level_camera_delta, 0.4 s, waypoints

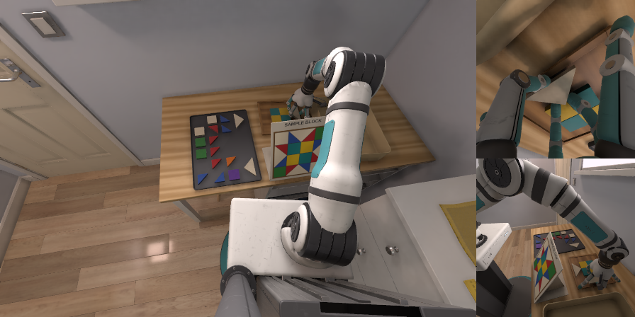R 306 784 678, -8 100 0, -99 -8 -7, 38, tips 0 -27 147, 105 -34 136, 16 22 147, -16 22 147, -109 -35 133. Base. Camera 818, 0 89 46, 100 0 0

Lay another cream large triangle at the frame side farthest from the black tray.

R501504500500500502497t500502500i501500499m500499500r502499499l500500500
